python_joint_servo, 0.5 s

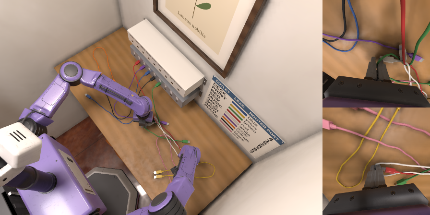R joints 127 16 19 95 -31 -42 32, 551 -213 23, 10 2 -99, -18 98 0, 4. L joints 97 29 69 94 -55 -84 -49, 493 79 30, -7 -6 -100, 72 -70 -1, 8. Torso joints 721. Base. Camera 290 -302 1220, 26 31 -91, 78 -63 1
right.servo_j([2.222, 0.287, 0.326, 1.653, -0.543, -0.735, 0.567])
right.gripper.move(0.004)
left.servo_j([1.696, 0.504, 1.201, 1.640, -0.962, -1.467, -0.849])
left.gripper.move(0.008)
torso.move(0.721)
base.move(0.000, 0.000, 0.000)

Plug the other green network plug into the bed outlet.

right.servo_j([2.217, 0.285, 0.327, 1.645, -0.541, -0.740, 0.566])
right.gripper.move(0.000)
left.servo_j([1.673, 0.509, 1.196, 1.636, -0.986, -1.451, -0.875])
left.gripper.move(0.000)
